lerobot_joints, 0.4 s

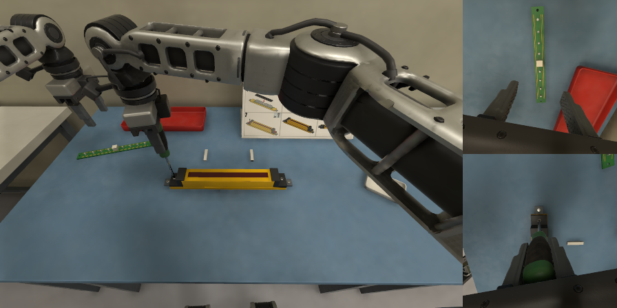R joints 94 -16 -89 58 -87 92 156, 423 153 173, 0 0 -100, 99 16 0, 29. L joints 87 42 -81 52 84 -94 -83, 571 379 152, 0 0 -100, 100 -5 0, 63. Torso joints 461. Base. Head -2 49. Camera 118 -3 471, 66 -3 -75, -4 -100 0
{"right_j1.pos": 93.5, "right_j2.pos": -16.4, "right_j3.pos": -89.0, "right_j4.pos": 58.4, "right_j5.pos": -87.0, "right_j6.pos": 92.0, "right_j7.pos": 155.6, "right_grip.pos": 26, "left_j1.pos": 86.7, "left_j2.pos": 42.1, "left_j3.pos": -81.1, "left_j4.pos": 52.1, "left_j5.pos": 83.9, "left_j6.pos": -93.6, "left_j7.pos": -83.1, "left_grip.pos": 58, "t1.pos": 460.5, "forward.pos": 0.0, "left.pos": 0.0, "turn_left.pos": 0.0, "pan.pos": -2.4, "tilt.pos": 48.7}

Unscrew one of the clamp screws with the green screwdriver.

{"right_j1.pos": 93.2, "right_j2.pos": -16.9, "right_j3.pos": -88.8, "right_j4.pos": 57.8, "right_j5.pos": -87.5, "right_j6.pos": 91.8, "right_j7.pos": 108.0, "right_grip.pos": 17, "left_j1.pos": 86.7, "left_j2.pos": 42.1, "left_j3.pos": -81.1, "left_j4.pos": 52.0, "left_j5.pos": 83.9, "left_j6.pos": -93.6, "left_j7.pos": -83.1, "left_grip.pos": 58, "t1.pos": 460.4, "forward.pos": -0.1, "left.pos": 0.0, "turn_left.pos": 0.0, "pan.pos": -2.4, "tilt.pos": 48.7}
